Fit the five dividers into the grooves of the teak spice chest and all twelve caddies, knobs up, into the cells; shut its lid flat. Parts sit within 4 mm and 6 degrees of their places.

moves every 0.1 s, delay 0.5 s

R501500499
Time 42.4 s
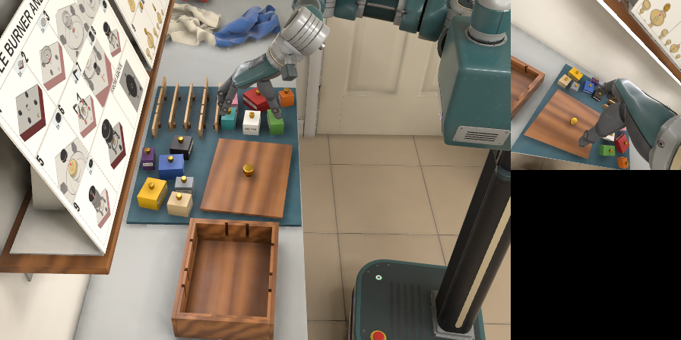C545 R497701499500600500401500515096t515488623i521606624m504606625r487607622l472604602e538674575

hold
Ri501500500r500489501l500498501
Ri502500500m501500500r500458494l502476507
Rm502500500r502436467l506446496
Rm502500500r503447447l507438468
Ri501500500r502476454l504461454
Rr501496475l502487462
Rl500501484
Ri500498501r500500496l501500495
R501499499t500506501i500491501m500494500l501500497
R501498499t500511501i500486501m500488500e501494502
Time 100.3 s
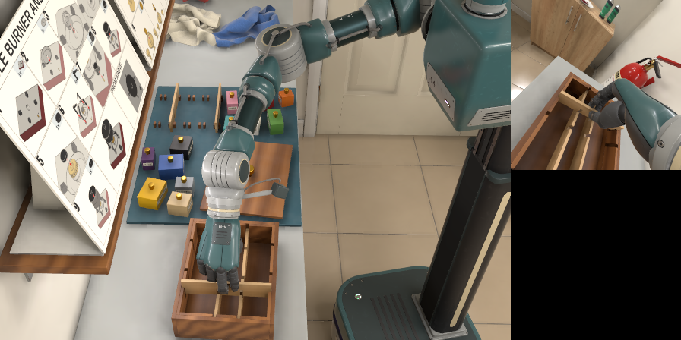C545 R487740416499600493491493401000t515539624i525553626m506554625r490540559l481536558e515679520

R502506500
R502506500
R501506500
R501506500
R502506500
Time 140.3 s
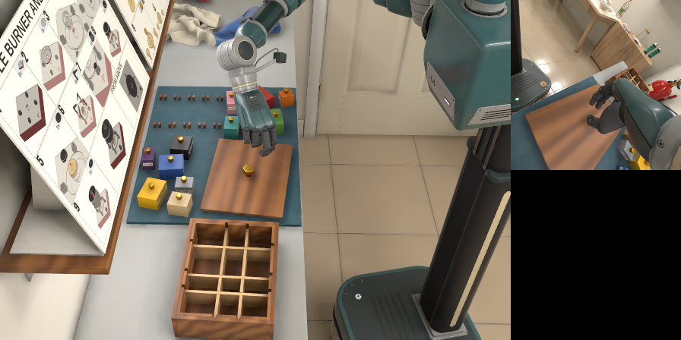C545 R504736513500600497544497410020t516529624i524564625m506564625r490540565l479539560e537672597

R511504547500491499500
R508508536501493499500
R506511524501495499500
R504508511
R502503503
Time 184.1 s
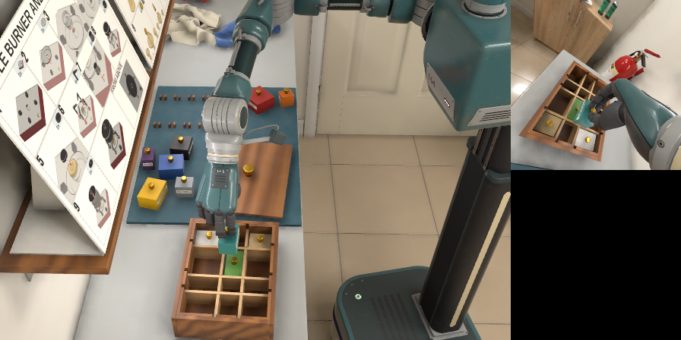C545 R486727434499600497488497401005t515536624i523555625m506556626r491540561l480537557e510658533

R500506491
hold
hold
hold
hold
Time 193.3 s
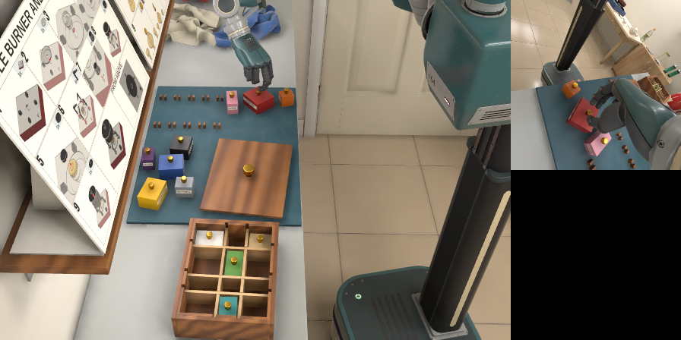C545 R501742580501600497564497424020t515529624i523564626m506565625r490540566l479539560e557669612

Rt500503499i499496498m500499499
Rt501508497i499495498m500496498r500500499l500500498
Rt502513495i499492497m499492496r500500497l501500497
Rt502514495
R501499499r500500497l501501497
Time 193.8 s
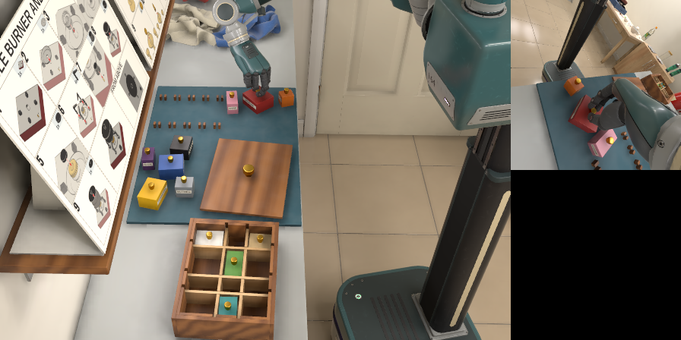C545 R501747580501600498565498424006t515535625i524555626m506557626r490540566l479539560e555670611

Rm500492497r500500497
Ri498495499l501500498
Rr500500497l500500498
hold
R501498499r500501497l500500498
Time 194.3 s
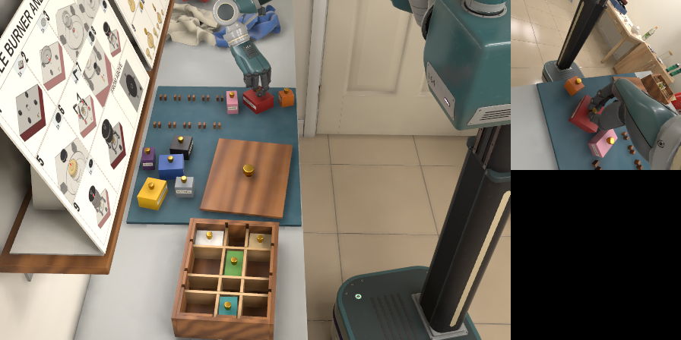C545 R501747580501600498564498424003t515537624i524552625m506557625r490540563l479539557e555670611

hold
Rr500501498l500501498
R501499499
hold
Rr500501499l500501499
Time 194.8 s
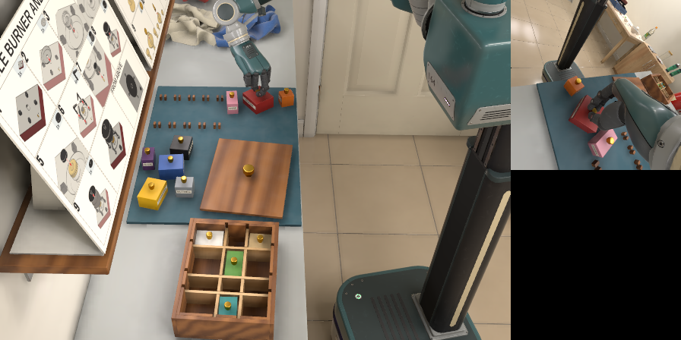C545 R501747580501600498565498424003t515537624i524552625m506557625r490540559l479540554e555670611

Rm500494497l501500502
hold
hold
Rl501499502
hold
Rm500495498
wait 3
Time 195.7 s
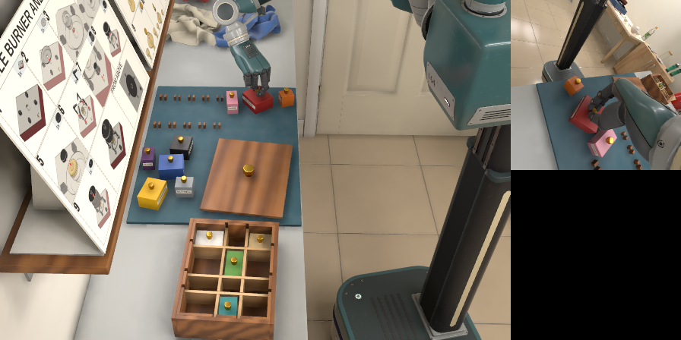C545 R501747580501600498564498424003t515537624i524552625m506558626r490542557l479540554e555670611

hold
R501489498
R501478496500501501500
R499466490500503501500
R498462482500504500500
R494469466500505500500
R492482452500506500500
R491492443500507500500
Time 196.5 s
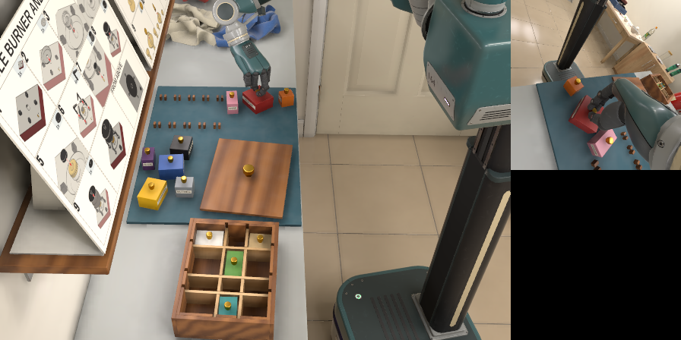C545 R501746580501600498564497424003t515537624i524552625m507558626r490542557l479540554e555669611

R490496441500508500500
R491497442500508500500e479504486
R491497442500508500500
R491497442499509501500
R491497441499509501500
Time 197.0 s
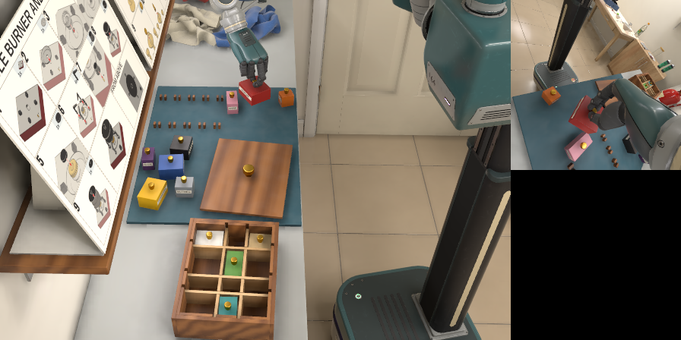C545 R498731564500600498558498418003t515537624i524552626m507558626r490542557l479540554e553668610

R491497442499509501500
R491497442500509501500e476504477
R491497442500510501500e476503475
R491497442499510501500e476503473
R491497442499510500500e477504471
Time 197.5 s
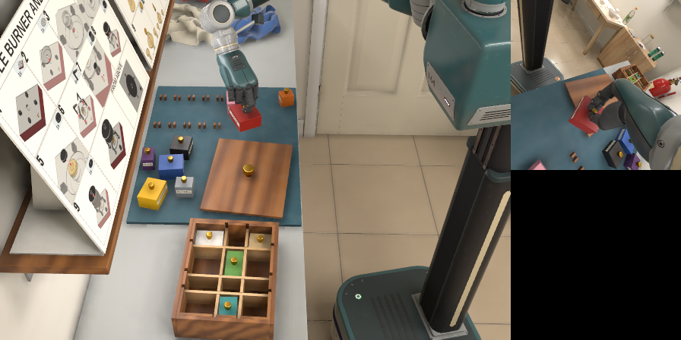C545 R492730535500600498545498411003t515537624i524552626m507558626r490542557l479540554e542671602

R491497443499509500500e477504468
R491497442500509501500e477502465
R491497442500509501500e479502464
R491497442499509501500e479501460
R491497442499509501500
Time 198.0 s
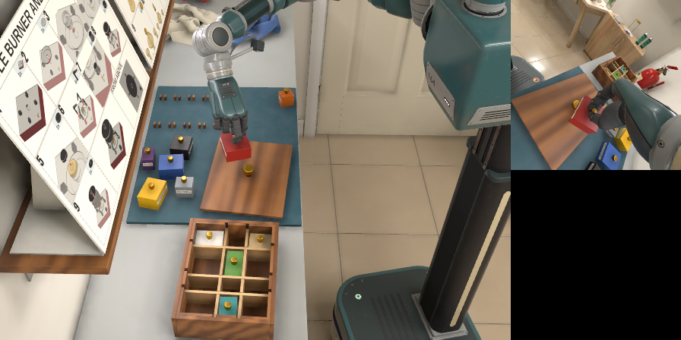C545 R487728506500600497530497405003t515537624i524552626m507558626r490542557l479540554e529673588

R491497442500508501500
R490497442500508501500
R490497442500507501500e487497451
R491498444499507501500e490498451
R492499448499506501500e493498452
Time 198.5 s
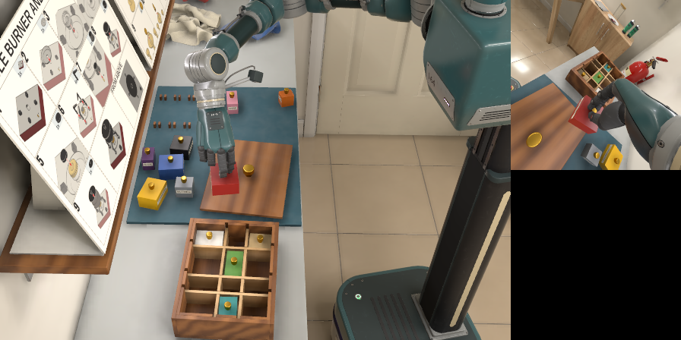C545 R482727480500600497517497401003t515537624i524552626m507558626r490542557l479540554e520673573

R493502455500505501500
R495506468500504501500
R497509480
R499507491
hold
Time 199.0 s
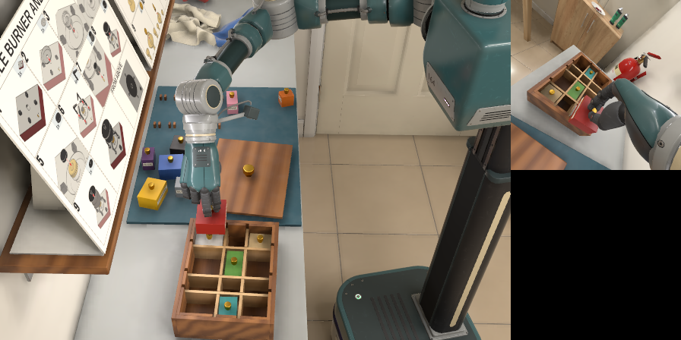C545 R477726451499600496504497400003t515537624i524552626m507558626r490542557l479540554e513672549

hold
hold
hold
hold
R502500500
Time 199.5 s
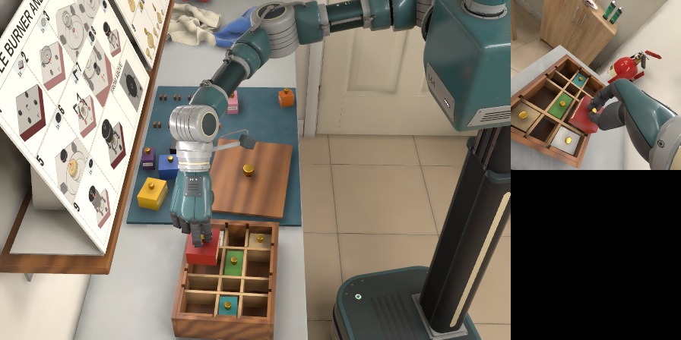C545 R474729437499600496498496400003t515537624i524552626m507558626r490542557l479540554e512674534

hold
hold
hold
hold
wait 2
R502500499498500499500
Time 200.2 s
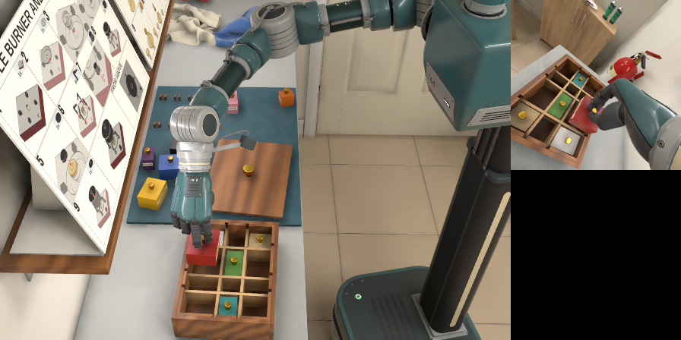C545 R474729437498600496498496400003t515537624i524552626m507558626r490542557l479540554e512674535

R502502499495499498500
R502504500494499498500
R502503500
R502503500
R502504499
R502506499
R501506499
R501505500
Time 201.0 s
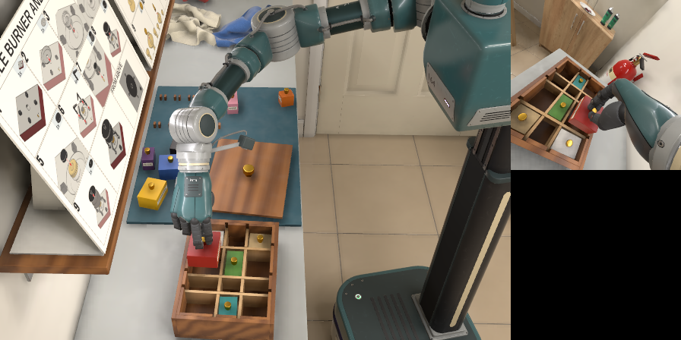C545 R474731437501599490499490401003t515537624i524552626m507558626r490542557l479540554e513677536

R501505500
R501505500
R502506499
R502505499
R502506499
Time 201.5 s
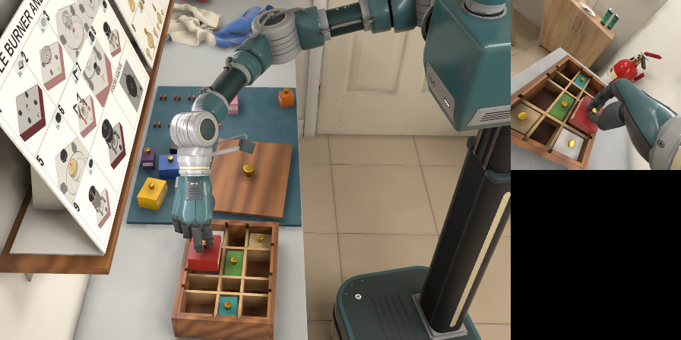C545 R474733437501599490499490401003t515537624i524552626m507558626r490542557l479540554e513679536

R501505499
R501506499
R501505499
R502505500
R502505500
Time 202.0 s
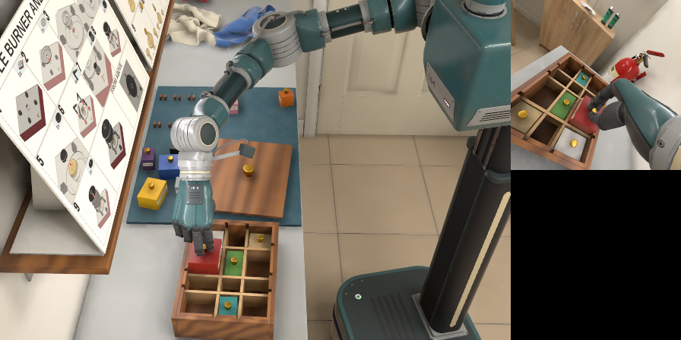C545 R474736437501599490499490401003t515537624i524552626m507558626r490542557l479540554e514681536

R502506500
R501506499
R501505499
R501505499
R502505499
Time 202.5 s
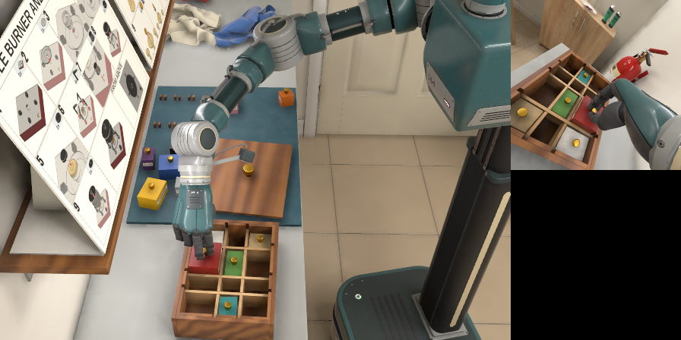C545 R474739437501599490499490401003t515537624i524552626m507558626r490542557l479540554e514683535

R502505499
R501505500e500500497
R501506500
R501506500
hold
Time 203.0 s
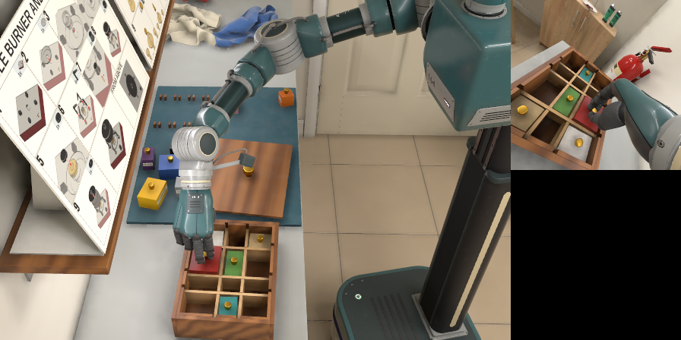C545 R474743437501599490499490401003t515537624i524552626m507558626r490542557l479540554e515684534

hold
hold
hold
Rt501511496m500495498l500499501
R501499499t501505498i499498499m500498499
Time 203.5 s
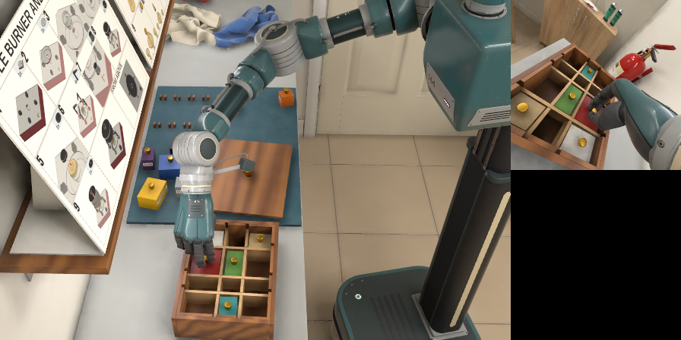C545 R474745437501599490499490401003t515537624i524552626m507558626r490542557l479540554e515685534

R501497499t500499500i500501500m500501500l500501500
R501494499t500499500i500501500l500501499
R502484499t500498500i500502500m500501500
R502475503t500498500i500502500m500502500
R502474518500499501500t500495500i500507500m500504500r500499502l501500501
R503481536501497500500t500494500i500511500m500505499r500500504l500500502
R503490551501496500500t500496500i500509500m500503499r500499503l500500503e502494545
R504496556501496500500t500498501r500499506l500500503e505495547
R505501558501495500500
